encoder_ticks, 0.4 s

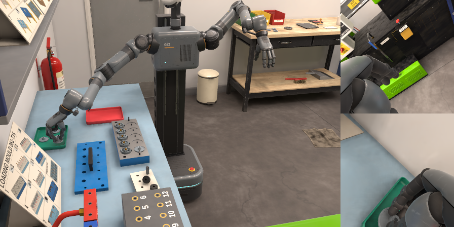R joints 29 58 -15 55 26 -73 72, 561 -706 51, 1 1 -100, 17 -99 -1, 9, tips 16 32 123, 24 56 125, 6 59 124, -13 40 66. L joints 62 142 -51 138 112 -50 28, 425 404 330, -1 0 -100, -100 -7 1, 96, tips 17 13 122, 29 -106 123, 6 -107 125, -18 -107 121. Torso joints 641. Base. Camera 2062 -456 928, -87 18 -46, 20 98 1
2376,2707,1877,2671,2338,1216,2872,9,16,32,123,24,56,125,6,59,124,-13,40,66,2750,3664,1470,3615,3322,1484,2364,96,17,13,122,29,-106,123,6,-107,125,-18,-107,121,641,0,0,2048

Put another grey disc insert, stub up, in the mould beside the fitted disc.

2410,2707,1878,2769,2327,1093,2903,0,18,40,122,24,52,123,6,55,123,-13,40,61,2749,3663,1471,3613,3322,1483,2365,96,17,13,122,29,-106,123,6,-107,125,-18,-107,121,640,0,0,2048
